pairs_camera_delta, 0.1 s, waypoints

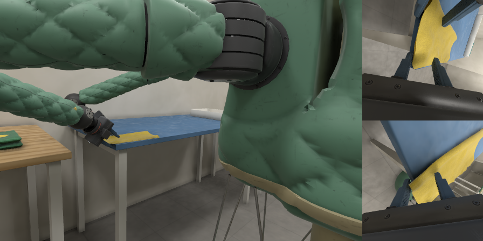R -354 80 969, 59 76 27, 61 -64 48, 50. L -299 89 896, 30 48 82, 48 -82 31, 42. Base. Camera 1040, 4 -99 -14

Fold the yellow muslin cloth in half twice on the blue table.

R: position x=+0 y=-4 z=-1 rotation rx=+0.5 ry=+0.0 rz=+0.9 | L: position x=+1 y=-2 z=+0 rotation rx=-0.6 ry=-0.2 rz=+0.6 | base forward=+1 left=+0 turn_left=+0.0
